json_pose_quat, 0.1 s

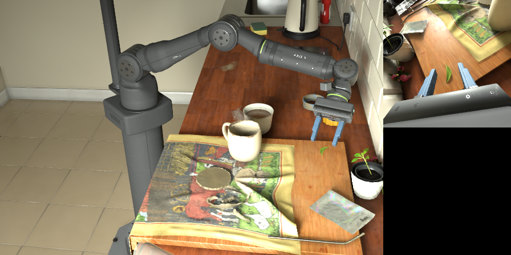R 783 200 54, 32 -70 -64, -91 -41 0, 53. Camera 1564 -779 849, -71 47 -52, 58 81 -6
{"arm": {"position": [0.783, 0.200, 0.054], "rotation": [0.231, 0.761, -0.491, 0.357], "gripper": 0.053}}

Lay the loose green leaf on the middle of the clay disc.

{"arm": {"position": [0.784, 0.196, 0.038], "rotation": [0.230, 0.761, -0.490, 0.357], "gripper": 0.050}}
